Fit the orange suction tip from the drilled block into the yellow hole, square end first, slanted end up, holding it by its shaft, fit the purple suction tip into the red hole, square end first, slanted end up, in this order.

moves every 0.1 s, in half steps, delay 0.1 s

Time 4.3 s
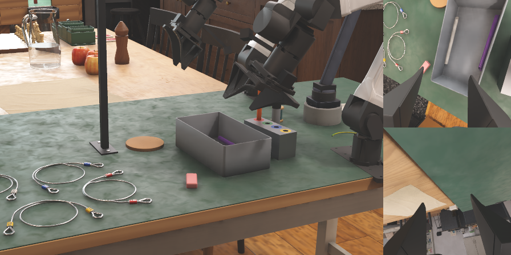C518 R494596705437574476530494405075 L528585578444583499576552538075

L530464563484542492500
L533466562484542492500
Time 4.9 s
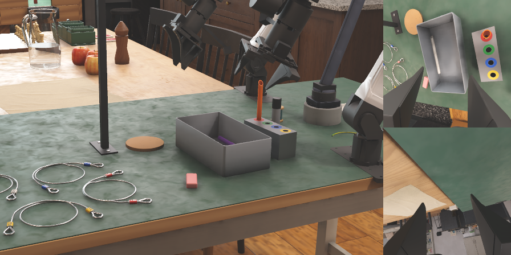C518 R494596705437574476530494405075 L536577594451587507587549500075

L544478550481542493500
L543482547482542491500
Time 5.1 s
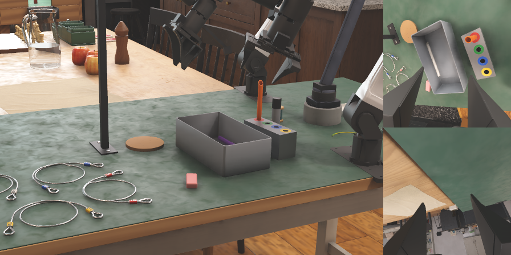C518 R494596705437574476530494405075 L539575599454589508587547486075

L543488543482542491500
L541492539481542493500
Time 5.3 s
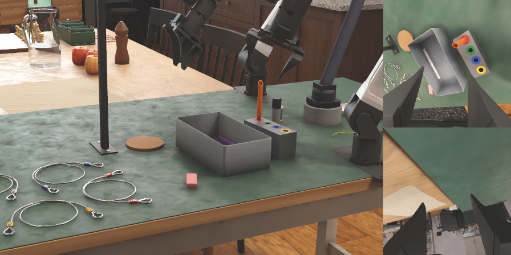C518 R494596705437574476530494405075 L543574603458590509586543473075

L537498533480542492500
L534502531480540492500
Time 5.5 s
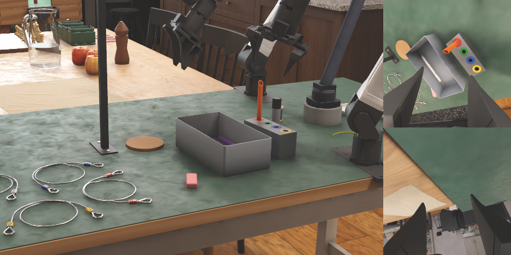C518 R494596705437574476530494405075 L546573607461592509583540461075

L529508526477540492500
L526512523477540492500
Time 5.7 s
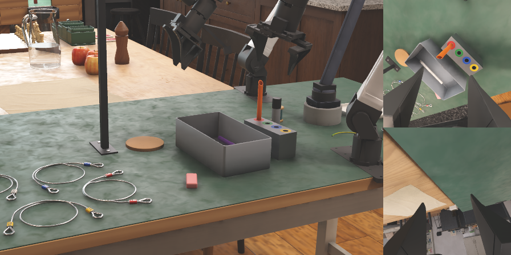C518 R494596705437574476530494405075 L549574609464593508579535449075

L522518518475538492500
L519524515472538492500
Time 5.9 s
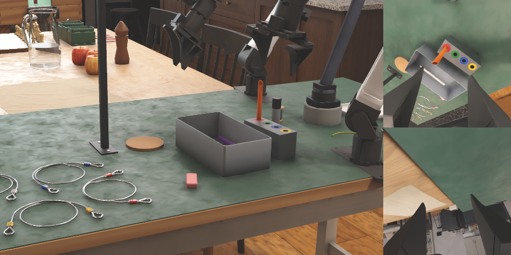C518 R494596705437574476530494405075 L551575611467594505572529437075

L514532512472536492500
L508540511472536492500
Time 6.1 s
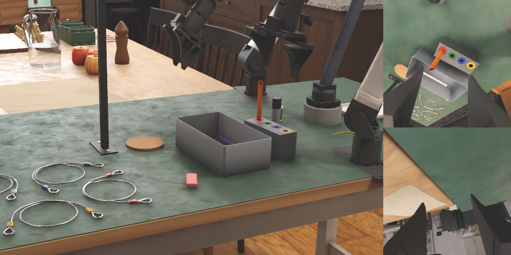C518 R494596705437574476530494405075 L553577612470595501566522428075

L505546507472534492500
L503548506472532492500
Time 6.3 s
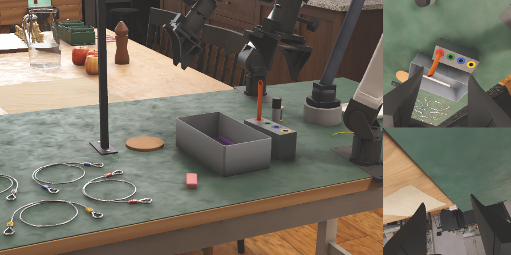C518 R494596705437574476530494405075 L553581613472596497558515420075

L501542503476526494500
L500534500479520496500
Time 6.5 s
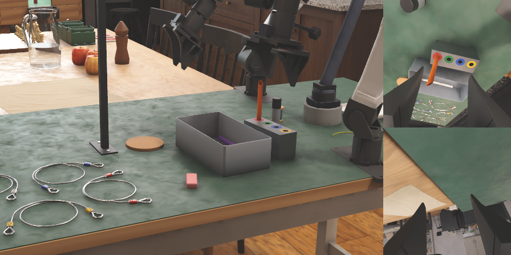C518 R494596705437574476530494405075 L554585614473596492551507414075

L499524497486514497500
hold
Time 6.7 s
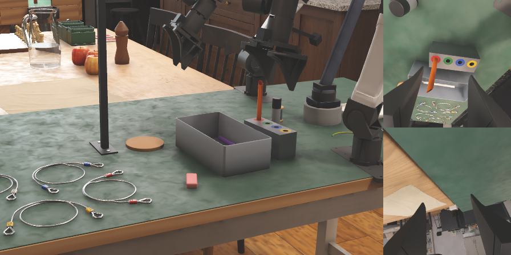C518 R494596705437574476530494405075 L554587614474596488546502411075

hold
hold
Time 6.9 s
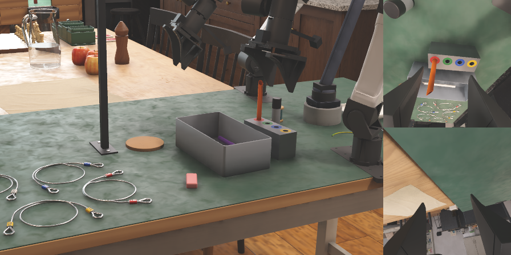C518 R494596705437574476530494405075 L554588614474596487544500410075

L484514505499502502461
L469524508
L455538508500504504500
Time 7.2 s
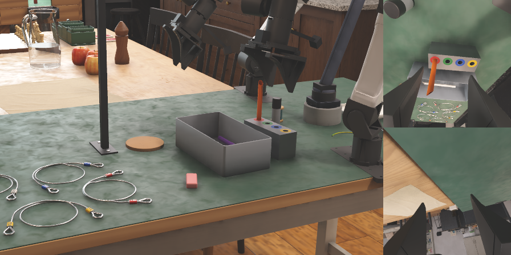C518 R494596705437574476530494405075 L553588614474596487544500410071

L447546502501504507500
L451546495503504508500
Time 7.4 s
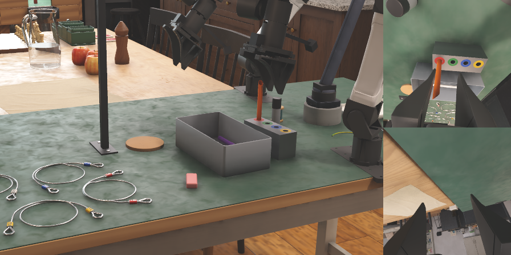C518 R494596705437574476530494405075 L549591615473595488543501410036

L460538490
L473528491503502504500
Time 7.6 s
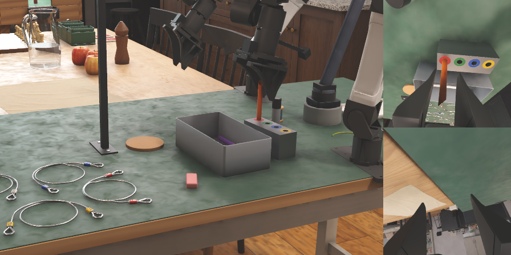C518 R494596705437574476529494405075 L545595615470595489542502409036

L483520493
L491514495
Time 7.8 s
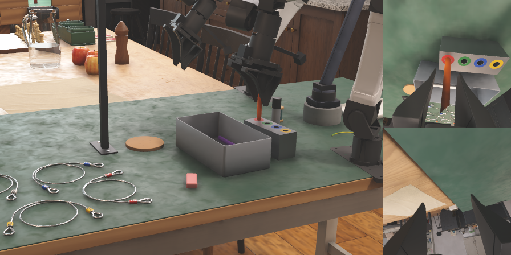C518 R494596705437574476530494405075 L542597614468594490541504409036

L496510498
hold
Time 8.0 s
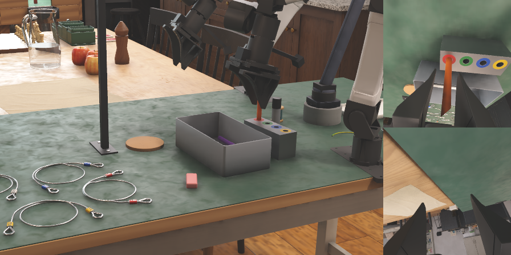C518 R494596705437574476530494405075 L541599614468594490541504409036

hold
L501502498500500500464
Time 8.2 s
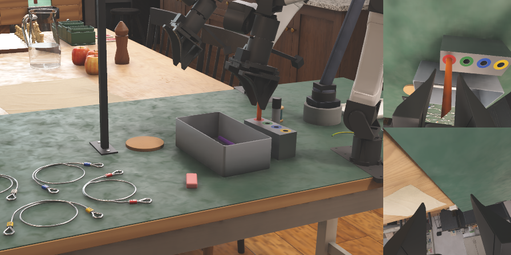C518 R494596705437574476530494405075 L541599614468594490541504409036

L501500498
hold
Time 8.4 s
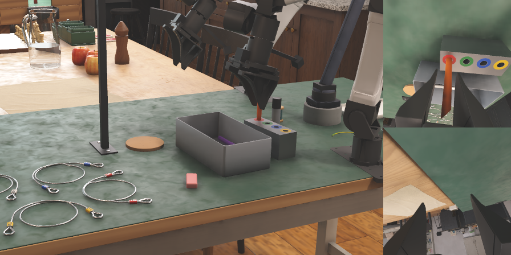C518 R494596705437574476530494405075 L541599614468594490541504409020

hold
hold
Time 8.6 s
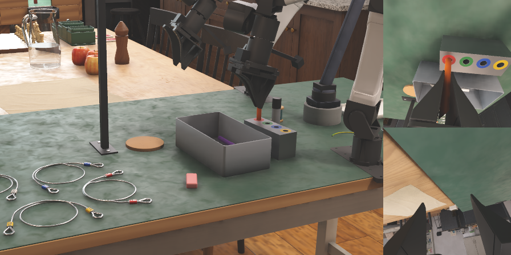C518 R494596705437574476530494405075 L541599614468594490541504409010

hold
L501486498502500501500
L499472497
L499458497
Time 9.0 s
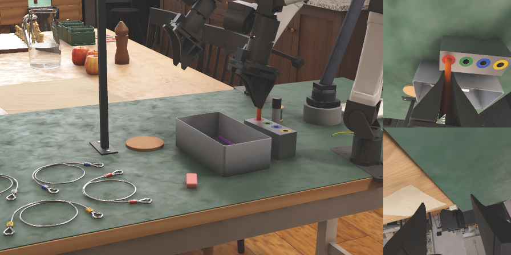C518 R494596705437574476530494405075 L541599613468594490541504409010

L501450498
L502448501
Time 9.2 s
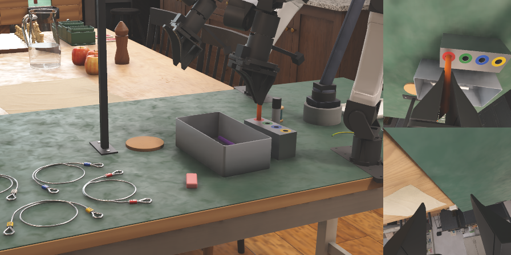C518 R494596705437574476530494405075 L541596613468594490541504409010

L503446499
L505436494
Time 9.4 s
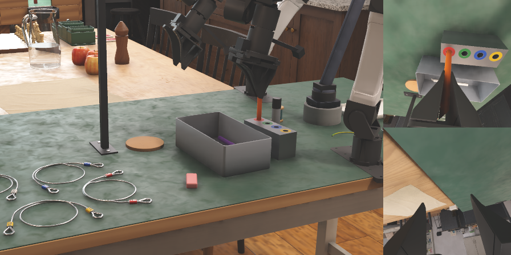C518 R494596705437574476530494405075 L541592613468594490541504409010

L512430486
L530446459500502500500
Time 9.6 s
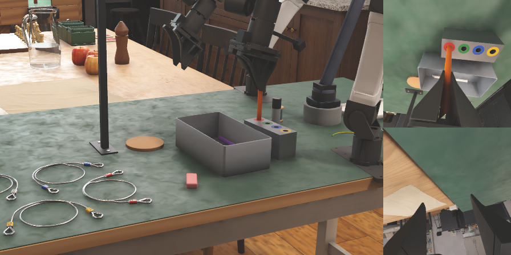C518 R494596705437574476530494405075 L541587613468594490541505409010

L547472432498504499500
L553490415497504501500
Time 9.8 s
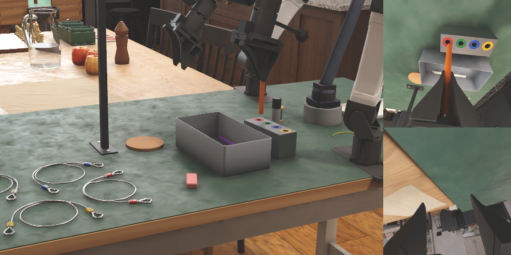C518 R494596705437574476530494405075 L543582611468594490541505409010

L551502414498504499500
L537516429497504492500
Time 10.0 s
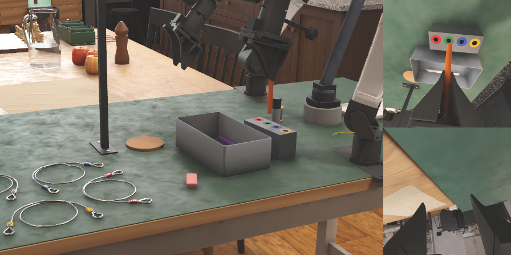C518 R494596705437574476529494405075 L547580603467594490540504408010

L523524447495504484500
L510526467496502482500
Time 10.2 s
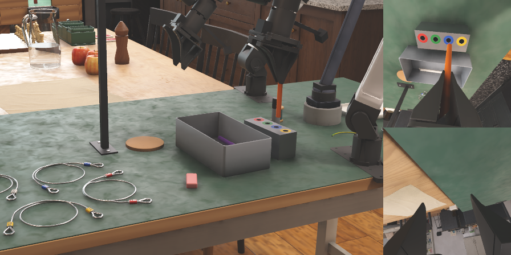C518 R494596705437574476530494405075 L551581597468594489539503408010

L507520479497500485500
L504512488498500490500
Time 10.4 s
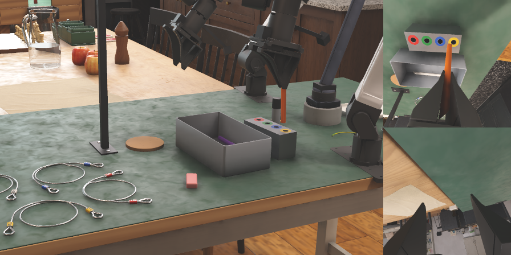C518 R494596705437574476530494405075 L552583593473596488538499408010

hold
hold
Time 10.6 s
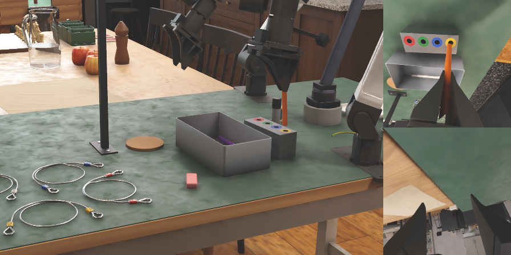C518 R494596705437574476529494405075 L552584592476596488538498408010

hold
L503506499
L503510499501500498500
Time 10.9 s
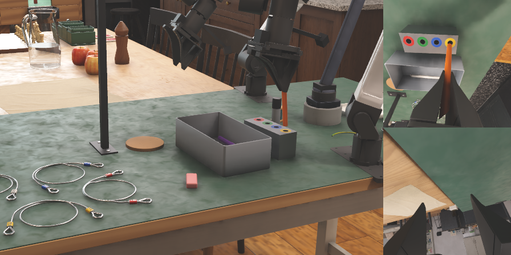C518 R494596705437574476530494405075 L552584592476596488538498408010

L504512497
L502510496
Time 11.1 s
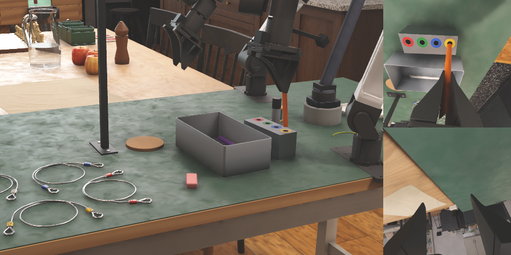C518 R494596705437574476530494405075 L552585592476596488538497408010

L501506498
hold
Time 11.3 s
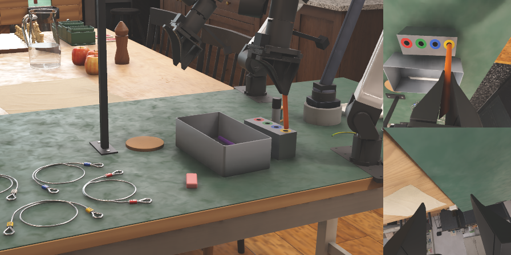C518 R494596705437574476530494405075 L552586592477596488538497408010

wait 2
L500504500
L500508500501500503500
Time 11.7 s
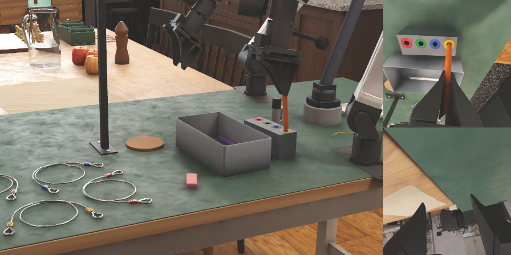C518 R494596705437574476530494405075 L552586592477596488538497408010

L502510501
L503510499502500505500
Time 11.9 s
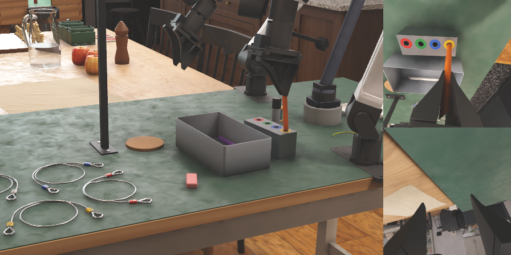C518 R494596705437574476530494405075 L552587592477596488538497408010

L505512498502500510500
L506514501502500513500
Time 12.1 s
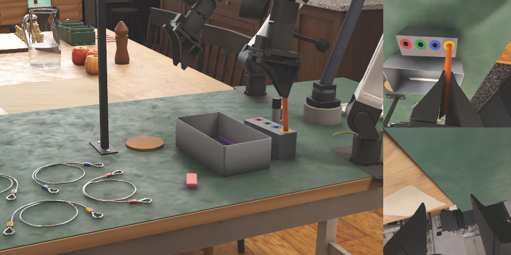C518 R494596705437574476530494405075 L552588591476596488538498408010

hold
L503506499502500505500
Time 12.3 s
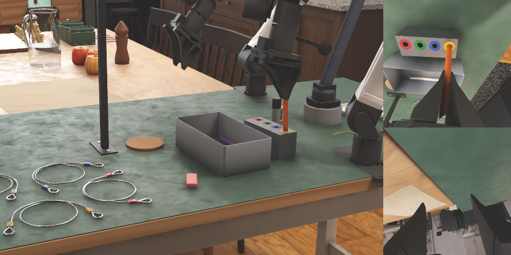C518 R494596705437574476530494405075 L553589592472595488538500407010

hold
hold
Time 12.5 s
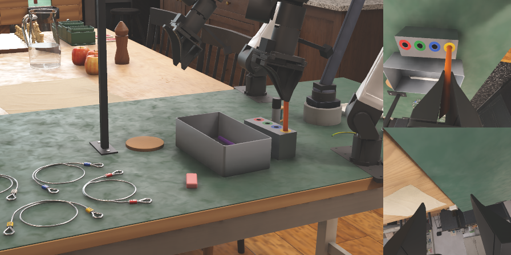C518 R494596705437574476530494405075 L553589591471595489538501408010

L502510501500500504500
L504520500501498507500
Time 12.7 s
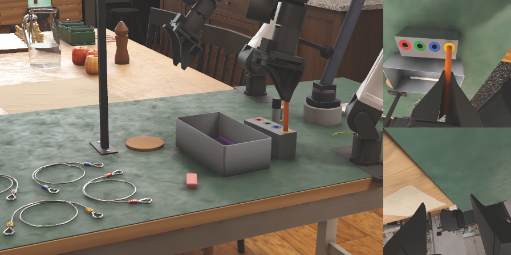C518 R494596705437574476530494405075 L553589591470595489538501408010

L505532498501498507500
L503538499
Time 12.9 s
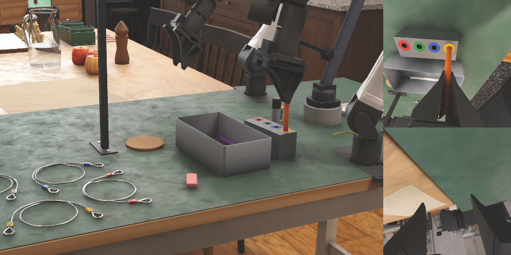C518 R494596705437574476530494405075 L554591591469594489538502408010

L500542500501500503500
L500540500
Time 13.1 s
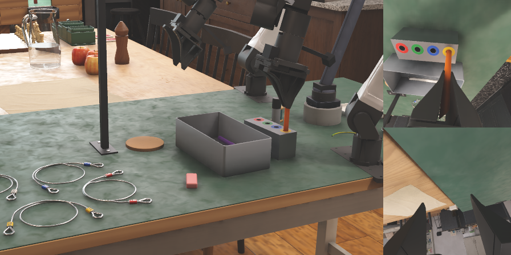C518 R494596705437574476530494405075 L554594591467594489539503408010

L499532502
L498522499
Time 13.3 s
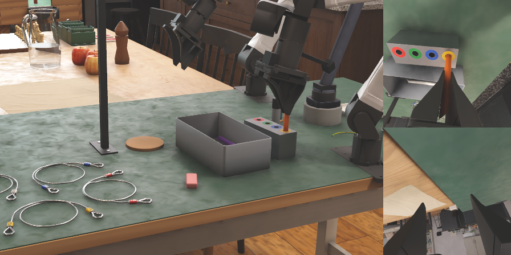C518 R494596705437574476530494405075 L554597592467594489539503408010

hold
hold
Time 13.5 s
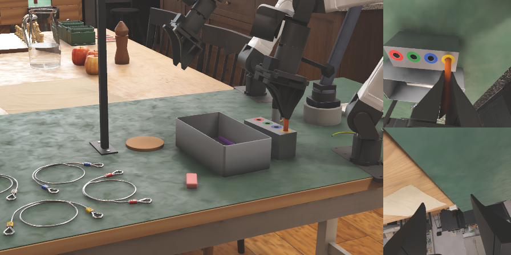C518 R494596705437574476530494405075 L554599591467594489539503408010

L500504500499500502520
L500498500
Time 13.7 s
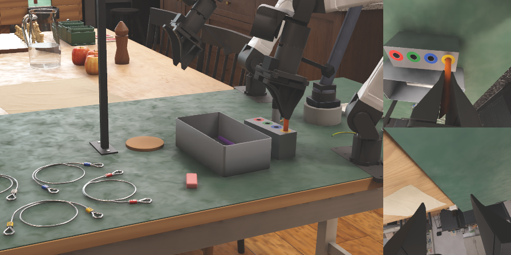C518 R494596705437574476530494405075 L554599592467594489539503408010

hold
hold
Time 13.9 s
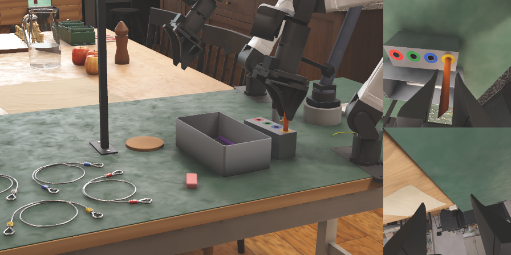C518 R494596705437574476530494405075 L554599592466593489539503408030

hold
hold
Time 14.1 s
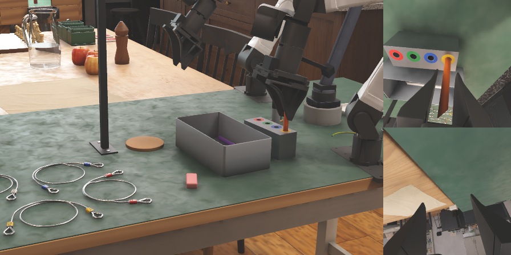C518 R494596705437574476530494405075 L554599591466593489539503408030

L500494500
L500472500
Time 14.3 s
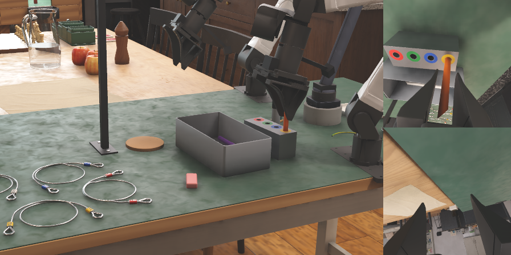C518 R494596705437574476530494405075 L554599592466593489539503408030

L500444500500500500500
L500408500500498500500
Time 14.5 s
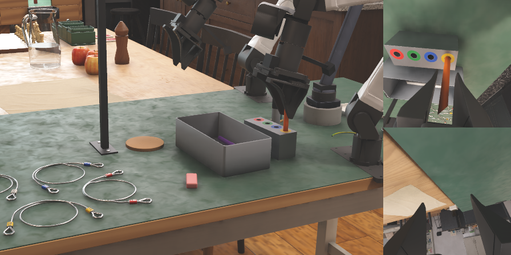C518 R494596705437574476530494405075 L554597591467594489539503408030

L500390500
L493406496501486494500
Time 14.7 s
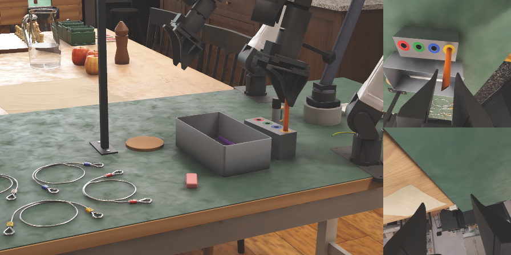C518 R494596705437574476530494405075 L554588591466593489539503408030

L482436495503474490500
L473468495505464487500
